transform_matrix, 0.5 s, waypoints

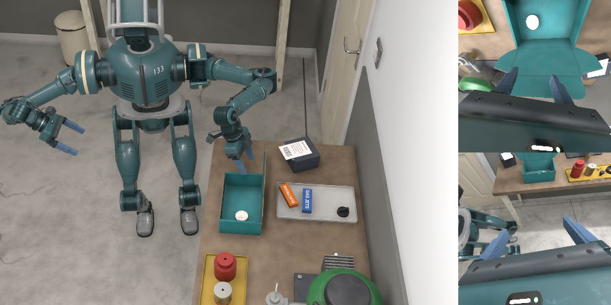R 375 -237 282, 14 79 -60, 99 -10 10, 110. L 542 341 273, 19 34 -92, -88 47 0, 65. Base. Camera 1681 134 1547, -68 9 -73, 12 99 1
right matrix: -0.021 0.990 0.140 0.375 0.611 -0.097 0.785 -0.237 0.791 0.102 -0.603 0.282; gripper: 0.110
left matrix: -0.436 -0.880 0.188 0.542 -0.811 0.475 0.342 0.341 -0.390 -0.004 -0.921 0.273; gripper: 0.065
base: 0.000 0.000 0.000

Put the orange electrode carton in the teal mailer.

right matrix: -0.021 0.990 0.140 0.375 0.612 -0.098 0.785 -0.237 0.791 0.102 -0.604 0.282
left matrix: -0.668 -0.704 0.240 0.529 -0.657 0.710 0.253 0.440 -0.349 0.011 -0.937 0.321; gripper: 0.060
